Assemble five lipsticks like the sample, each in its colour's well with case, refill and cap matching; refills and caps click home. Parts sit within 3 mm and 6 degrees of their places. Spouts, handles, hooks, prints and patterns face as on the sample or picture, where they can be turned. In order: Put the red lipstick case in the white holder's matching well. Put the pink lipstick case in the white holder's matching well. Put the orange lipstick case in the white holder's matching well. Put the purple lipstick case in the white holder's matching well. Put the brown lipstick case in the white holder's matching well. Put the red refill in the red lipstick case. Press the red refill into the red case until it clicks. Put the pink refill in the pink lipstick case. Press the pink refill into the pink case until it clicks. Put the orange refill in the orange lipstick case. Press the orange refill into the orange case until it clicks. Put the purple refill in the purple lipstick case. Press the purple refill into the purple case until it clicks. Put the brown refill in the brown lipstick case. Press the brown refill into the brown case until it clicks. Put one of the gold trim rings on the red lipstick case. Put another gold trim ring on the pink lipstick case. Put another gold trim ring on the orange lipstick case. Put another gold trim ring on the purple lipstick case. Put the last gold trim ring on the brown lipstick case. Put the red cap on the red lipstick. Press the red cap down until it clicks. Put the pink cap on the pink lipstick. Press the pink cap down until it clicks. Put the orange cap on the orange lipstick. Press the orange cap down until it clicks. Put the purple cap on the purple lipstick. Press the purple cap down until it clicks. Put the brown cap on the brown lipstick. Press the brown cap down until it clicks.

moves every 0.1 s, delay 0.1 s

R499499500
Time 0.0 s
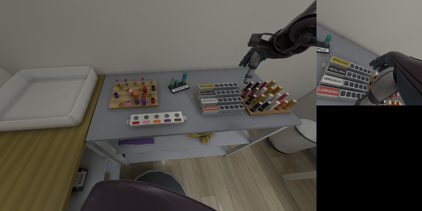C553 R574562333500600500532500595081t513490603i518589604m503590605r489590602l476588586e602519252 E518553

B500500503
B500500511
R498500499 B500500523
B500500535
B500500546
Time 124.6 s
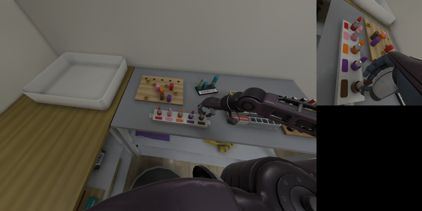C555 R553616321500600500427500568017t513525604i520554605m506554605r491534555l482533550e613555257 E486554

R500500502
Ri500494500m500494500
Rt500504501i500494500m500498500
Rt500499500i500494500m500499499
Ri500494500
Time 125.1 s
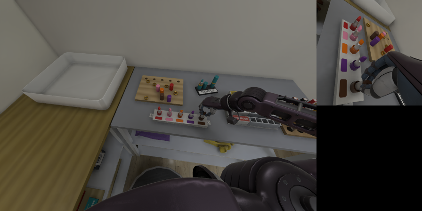C555 R554616321500600500427500568008t513528605i520547606m506549606r491533556l482533550e613555258 E486554

R500503500t500508497i499497498m499494497r500500499
R500506501t501516495i498495497m499491497r500500498l501500498
R500509500r500500497
R501511500t501515495m499490496
R501513499499500500500t501516494i498494497m499488494r500500498l501500498
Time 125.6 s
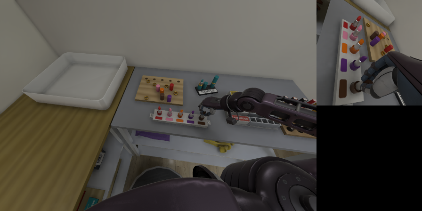C555 R554617322500600501427499568004t513529604i520543605m505549606r492533553l482533548e613555259 E486554

Rt502519493m500488495r500500498
Rr500500498l500500498
Rm500489495r500500498l500500498
Rr500500498
R501510500
R501506500r500501498l500501498
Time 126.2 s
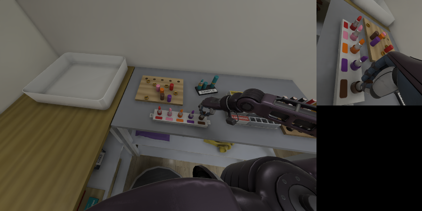C555 R554617322500600502427499568004t513530604i519543604m505549606r492533550l482533545e613555259 E486554

R500502500
R500501500
hold
Rt501517493i499493497r500501499l500501499
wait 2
R499500500500500500500
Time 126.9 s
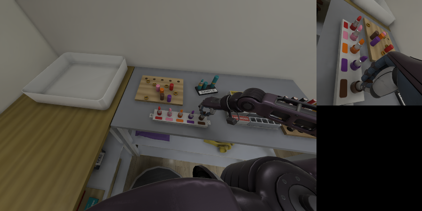C555 R554617322500600501427499568003t513531604i520543604m505550606r492535548l482535543e613555258 E486554

Rm499487494r500501499
hold
hold
R499500500i498495498
Rt502516494
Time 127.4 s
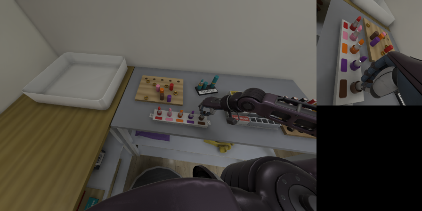C555 R553617322500600501427499568002t513531604i520542604m505550606r492536547l482535542e613555258 E486554

hold
hold
hold
Rt501508497i499497499m500493497
Rt500500499i500499500m500499500
Rt500498500i500502500m500502500
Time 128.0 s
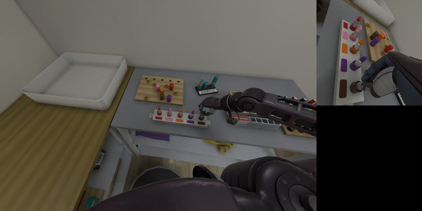C555 R553616322500600501427499568002t513532604i519543604m504550606r492536547l482535542e613555258 E486554

Rt500496500i500505500m500505500
Rt500490500i502514500m500511499r500500501l500500501
Rt500485500i501520500m500515498r500498505l500499502
Rt500489501i500522500m501513499r500499504l500498505
Ri499511501m501505500l500499503
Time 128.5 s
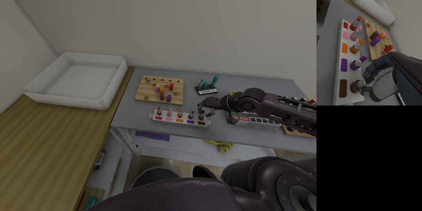C555 R553617322500600501427499568024t513521604i521555604m504560605r492535548l482534543e613555258 E486554

Ri499501501m501499501r500500502
Rm500497500l501500501
R499497500i500497500
R499492500r500500502l500500501
R496486501m500499500l500500501
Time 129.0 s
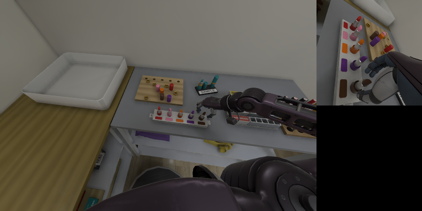C555 R553616322500600501427499568036t512515605i520564605m505564605r492534552l482533547e613555258 E486554

R491480503499501500500l500499502
R479481509499502500500r500500502
R465487517500504499500l500500502
R453494522500505499500
R448499524500505500500
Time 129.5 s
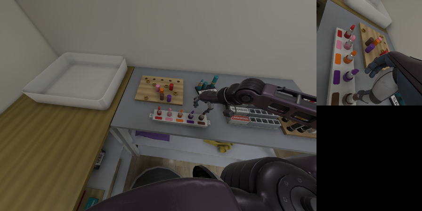C555 R546609325500600500429500570036t512515605i520564605m505563605r492534555l482532549e611554265 E486554

R447504524500505501500
R447506524500505501500
R447508523501506500500e462499557
R447509523501506500500
R448510523501506500500
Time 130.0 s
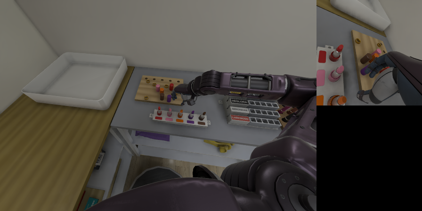C555 R521610337500600500435500576036t512515605i520564605m505563605r492534555l482533550e597553295 E486554

R449511523500505500500
R449512523500505500500
R449513523501505500500e451509531
R452515522501505501500e450508526
R457515519501505500500e456511519
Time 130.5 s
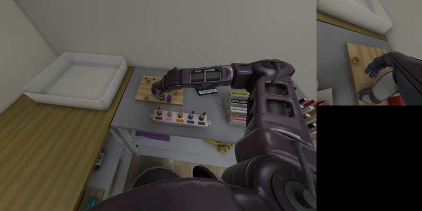C555 R496616349500600500442500582036t512515605i520564605m505563605r492534555l482533550e574557315 E486554

R467514515500504500500e464511513
R479512509
R490508504
R497504501501501500500
hold
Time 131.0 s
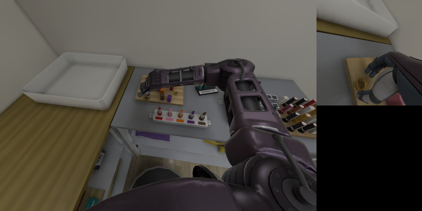C555 R481623355500600500447501585036t512515605i520564605m505563605r492534555l482533550e558561321 E486554

hold
hold
hold
hold
R500499498
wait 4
R499502499
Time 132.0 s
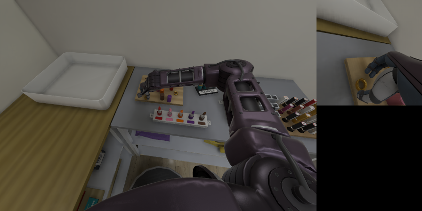C555 R481623356500600500447500585036t512515605i520564605m505563605r492534555l482533550e558561322 E486554

R500504499
R500506499
R500506499
R499506499
R499506499
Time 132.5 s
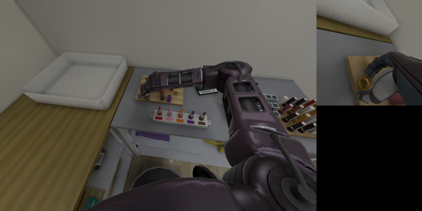C555 R482625356500600500447500585036t512515605i520564605m505563605r492534555l482533550e558562321 E486554

R499506499
R499505499
R500499499
hold
hold
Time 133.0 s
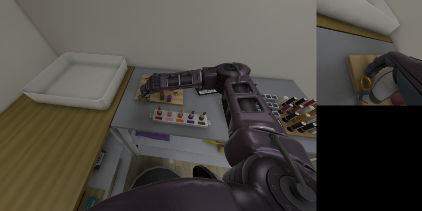C555 R482626356500600500448500585035t512515605i520563605m505563605r492534555l482533550e558564321 E486554

hold
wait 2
Rt500505500i500495500m500495500
hold
Rt500505500i500495500m500495500
Rt500505500i500495500m500495500
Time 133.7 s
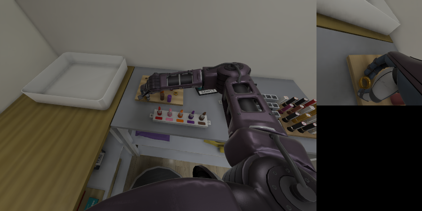C555 R482626356500600500447500585027t512519605i520559605m505559605r492534555l482533550e558563321 E486554

Rt500505500i500495500m500495500
R499500499t500505500i500495500m500495500
Rt500500499i500495500m500499500
Rt500505499i500499500m500498499
Rt501510497i500498499m500497498r500500498l501500498
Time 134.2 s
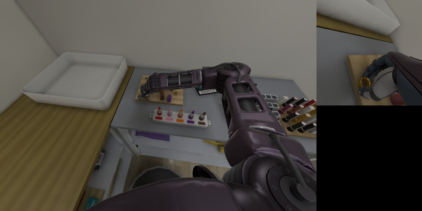C555 R481626356500600500447500585021t512521605i520554606m505555606r492534555l482533550e558563321 E486554

Rt502514497i499497499m500495498
R499499499t502512497r500500497
R500494499t501511497i499495498m500494498l501500498
R501488497500499500500r500500498
R505480491500497500500r499500498l500500498
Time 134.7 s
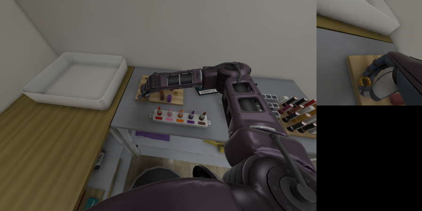C555 R482625356500600500447500585018t513524604i520554605m505555605r492534552l483533547e558563321 E486554

R511475483500494500500
R518472473500490500500r500500498l500500498
R523472465500487500500
R526476461500485500500r500501498l500501498e538482483
R527481460499485500500
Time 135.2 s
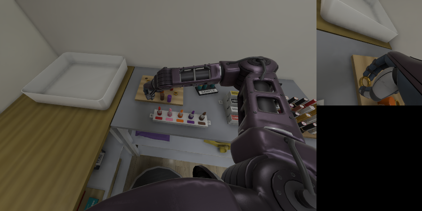C555 R489613344500600501436499576018t513523604i520554605m505555605r492534550l482533545e569557318 E486554

R525486462499486500500
R521491468499488500500i499495499r500501498l500501499
R514499478499492500500
R508504487500495499500
hold
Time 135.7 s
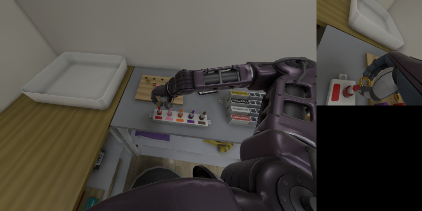C555 R500608330499600500422499563018t513523604i520554605m505555605r492536547l482534543e584552309 E486554

hold
R499500499499500500500
hold
hold
R500501500
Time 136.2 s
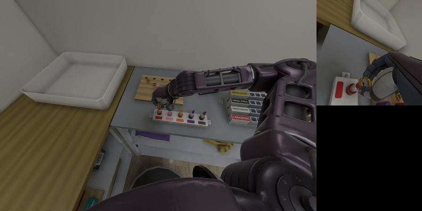C555 R500609329500600500421500561018t513523604i520554605m505555605r492536547l482535543e585552308 E486554

R500505500501500500500
R500509499
R500514499501500501500
R499517499
R499519499
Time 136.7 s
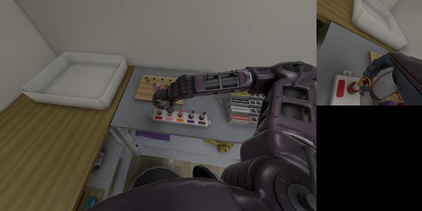C555 R500613329499600501421499561018t513523604i520554605m505555605r492536547l482535543e585554308 E486554

R499518499
R499516500
R499513499
R499507499
Re500498500
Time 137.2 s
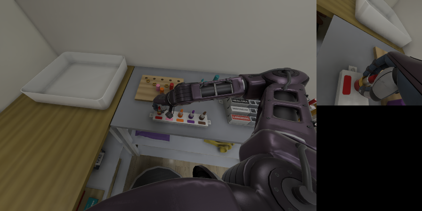C555 R500621329499600501421499561018t513523604i520554605m505555605r492536547l482535543e584559308 E486554

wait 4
Rt501508498i500496499m500495498
Rt500503500i500499500m500498500
Rt500499500i500501500m500501500
Rt500497500i500503500m500503500
Rt500495500i500505500m500505500
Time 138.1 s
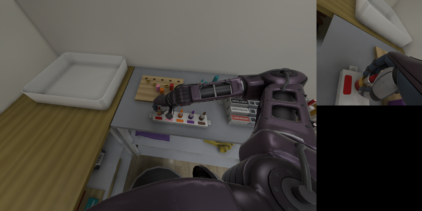C555 R500622329499600501421499561020t512522605i520555605m505555606r492536547l482535543e584560308 E486554

Rt500493500i500508500m500508500r500500503l500500502
Rt500495500i500506500m500506500r500499503l500499503
Rr500500504l500499505
Rr500500503
Rr500500503l501499503
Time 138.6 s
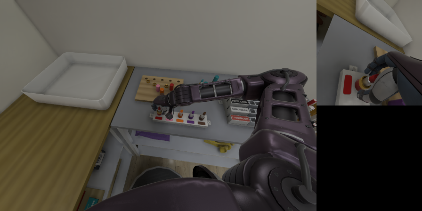C555 R500622329499600501421499561035t512515605i520563605m505563605r492535550l482534546e584560308 E486554

Rl501499502
R500494499r500500502l500500501
R500487500l500500501
R500477501500501500500r500500501
R500471504500503500500r500499501
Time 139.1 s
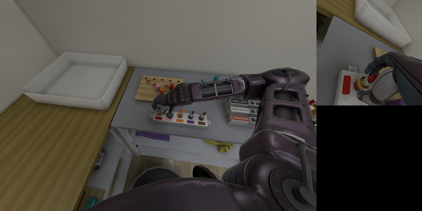C555 R501620329499600501421499561036t512515605i520563605m505564605r492535554l482533549e584559308 E486554

R502474515500507500500
R505483527500512499500
R508493537500517499500
R509499541500519500500e494497505
R509504543500520500500
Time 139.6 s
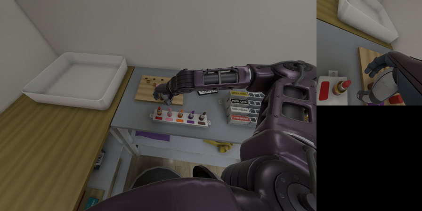C555 R503610339500600501431499573036t512515605i520563605m505564605r492534555l482533550e584554309 E486554

R509506542500519500500
R509508542500519500500
R509511542500519500500
R509513542501519499500
R509514542501519499500
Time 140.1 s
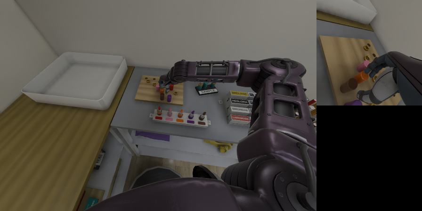C555 R508613360499600500459500591036t512515605i520563605m505564605r492534555l482533550e579555312 E486554

R508515538501518500500e480506511
R507516533500516500500
R505514523501511500500
R502512513501506499500
R501506505501503500500
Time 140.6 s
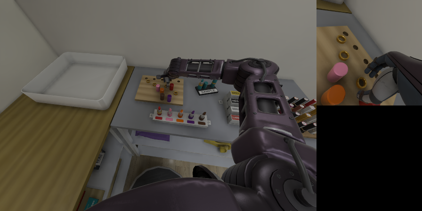C555 R512621378500600499486500599036t512515605i520563605m505564605r492534555l482533550e570558317 E486554

R500502501
hold
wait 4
R499499498
hold
R499499499
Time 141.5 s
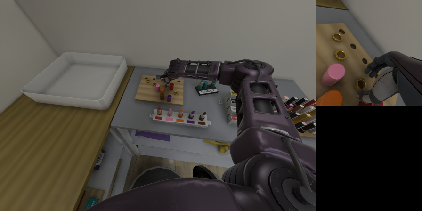C555 R512622379500600500488500599036t512515605i520563605m505564605r492534555l482533550e568560318 E486554

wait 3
R499501499
R499503499
R499505499
R499505499
R499505499
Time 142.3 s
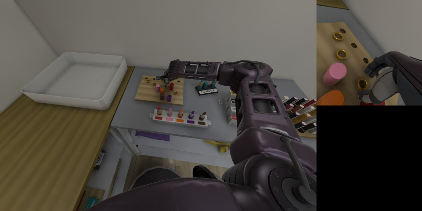C555 R512624379500600500488500599036t512515605i520563605m505564605r492534555l482533550e568560318 E486554

R499506499
R499506499
R500505499
R499499499
Rt500501500
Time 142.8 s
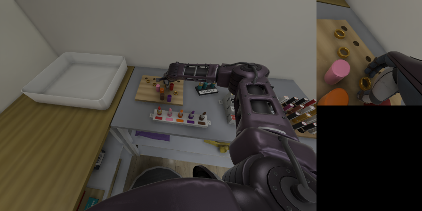C555 R512626379499600500488500599036t512515605i520563605m505563605r492534555l482533550e568562318 E486554

hold
R500499499
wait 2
Rt500501500i500499500m500499500
Rt500505500i500495500m500495500
hold
Rt500505500i500495500m500495500
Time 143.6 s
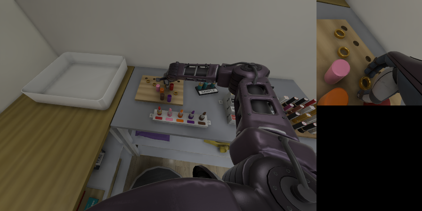C555 R512626379500600500488500599032t512517605i520562605m505562605r492534555l482533550e568562318 E486554

Rt500504500i500495500m500495500
Rt500504500i500495500m500495500
Rt500505500i500495500m500495500
Rt500500499i500494500m500499500
Rt500503499i499498499m500498499
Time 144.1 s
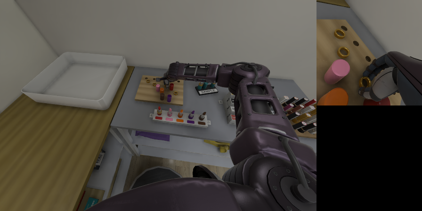C555 R512626379500600500488500599020t513522605i520554606m505555606r492534555l482533550e568562318 E486554

Rt501509498i499497499m500496498r500500499l500500499
Rt501513497i499497498m500495498r500500497l501500498
R499495499
R499489499i499495498l501500498
R499479498m500495498r500500498l500500498
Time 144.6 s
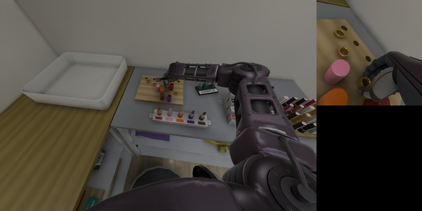C555 R512626379500600500488500599018t513523604i520554605m506554605r492534553l483533548e568562318 E486554

R500471497500499499500r500500498l500500498
R500468487500495499500
R501472472500490500500r500500498l500501498
R501478458500485500500
R501483450500481500500e532489481
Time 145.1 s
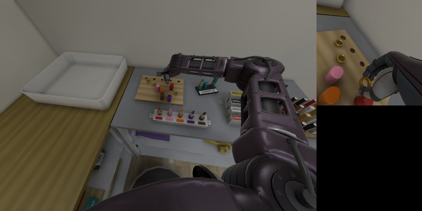C555 R512614374500600500482500598018t513523604i520554605m506554605r492534550l482533546e573556316 E486554

R501488446499479500500i499495499r500501498l500501498e530490480
R501491445499479500500
R501494444499479500500
R501495444499479500500
R501498446499479500500r499501499l500501500
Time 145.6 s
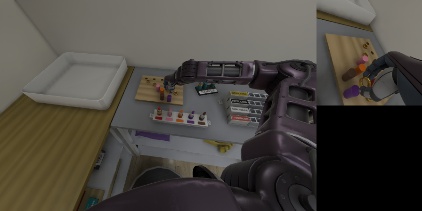C555 R513608349500600501451499587018t513523604i520554605m506554605r492535548l482534543e587553306 E486554

R501501451499481500500
R500505461499485500500
R500507474500490500500
R499506487500495500500
R499503495
